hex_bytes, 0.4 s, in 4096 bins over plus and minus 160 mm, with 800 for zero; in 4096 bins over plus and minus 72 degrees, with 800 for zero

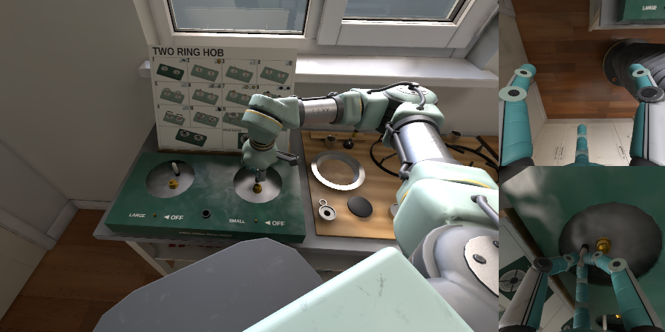R 26 490 407, -2 98 21, -78 11 -62, 6, tips 0 -12 146, 9 5 146, -8 5 146. L -502 272 118, 0 100 0, 90 0 43, 142, tips 0 82 147, 71 -41 147, -71 -41 147. Base. Head -25 49. Camera 558, 0 75 66, 100 0 0

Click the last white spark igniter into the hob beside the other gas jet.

8007FE7FC8077FD7FFFFF8007D281F83581A8317C281D83A800800800800800800000800800800800800800800800800800800800800800
